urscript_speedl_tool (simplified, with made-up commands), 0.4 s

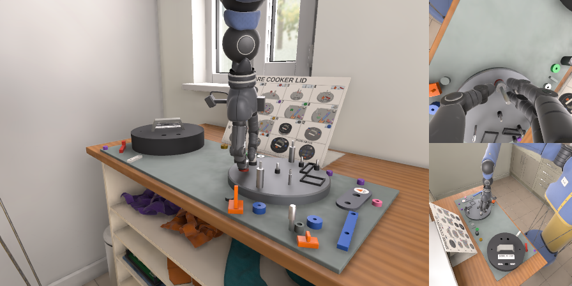R 71 211 620, 6 98 19, 31 -20 93, 21, tips 0 -23 177, 15 21 178, -15 21 178. Base. Camera 278, 0 27 96, 100 1 0

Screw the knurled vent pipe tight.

speedl(in_tool([-0.003, 0.005, -0.005, 0.12, 0.28, -1.68]), a=5)
rq_move(219)
set_thumb([0.000, 0.000, 0.000])
set_index([0.000, 0.000, 0.000])
set_middle([0.000, 0.000, 0.000])
set_base([0.000, 0.000, 0.000])
